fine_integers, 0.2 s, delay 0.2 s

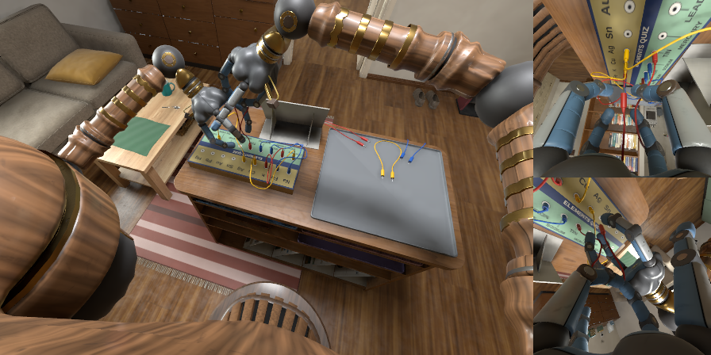R 605 294 300, -1 57 -82, 0 82 57, 0, tips 0 -9 165, 123 0 175, 0 6 166, -116 0 177. L 577 279 176, -6 -67 -74, 66 53 -53, 51, tips 0 35 179, 36 0 179, 0 -35 179, -36 0 179. Base. Camera 104 26 722, 52 17 -83, 31 -95 0
60455,29430,29994,75,-29901,-9428,0,0,-866,16496,12330,-31,17457,-47,615,16643,-11580,8,17697,57721,27915,17587,10023,25632,-10250,5056,0,3525,17921,3558,35,17938,-2,-3491,17899,-3559,-22,17889,0,0,0

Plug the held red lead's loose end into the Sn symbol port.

60448,29428,30002,74,-29900,-9428,0,0,-43,15794,12958,-29,17018,-21,-648,15729,-11572,8,17704,57720,30236,17672,10023,25633,-10245,5052,0,3498,17947,3539,49,17945,12,-3500,17910,-3439,-22,17845,13,-4,-2
